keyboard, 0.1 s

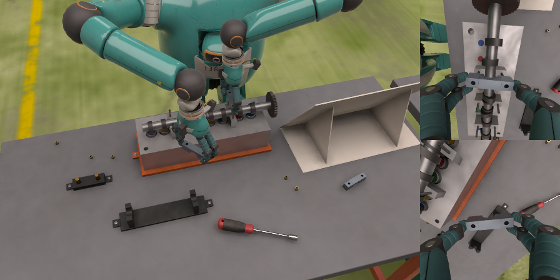R -50 797 602, 0 100 -1, 79 -1 -61, 70, tips 0 -46 146, 12 44 147, -12 37 147. L 56 802 797, 0 100 0, 25 0 -97, 70, tips 0 46 146, 12 -45 147, -12 -38 147. Base. Camera 991, -1 78 62, 100 1 0

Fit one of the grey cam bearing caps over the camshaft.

R> x15 L> a1 f4 q1 x16 index 0 -2 1 middle 0 -1 0
